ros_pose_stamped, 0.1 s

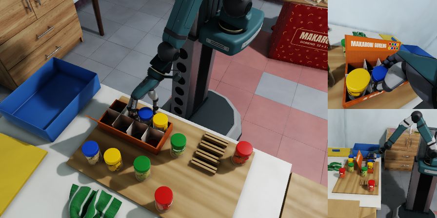R 32 -563 874, 30 -24 -92, -52 -85 5, 49, tips 16 15 124, 22 79 125, 4 79 125. Base. Camera 429 -975 1632, -37 49 -79, 79 61 0
pose: {position: {x: 0.0324, y: -0.5629, z: 0.8739}, orientation: {x: 0.945, y: -0.262, z: 0.182, w: 0.077}}
gripper: {position: 0.0491}
thumb: {thumb_x: 0.0159, thumb_y: 0.0148, thumb_z: 0.1242}
index: {index_x: 0.0218, index_y: 0.0787, index_z: 0.1252}
middle: {middle_x: 0.0036, middle_y: 0.0791, middle_z: 0.1253}
base: {forward: 0.0000, left: 0.0000, turn_left: 0.000}

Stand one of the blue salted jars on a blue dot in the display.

pose: {position: {x: 0.0323, y: -0.5626, z: 0.8728}, orientation: {x: 0.945, y: -0.262, z: 0.182, w: 0.076}}
gripper: {position: 0.0574}
thumb: {thumb_x: 0.0159, thumb_y: 0.0098, thumb_z: 0.1242}
index: {index_x: 0.0218, index_y: 0.0837, index_z: 0.1252}
middle: {middle_x: 0.0036, middle_y: 0.0841, middle_z: 0.1253}
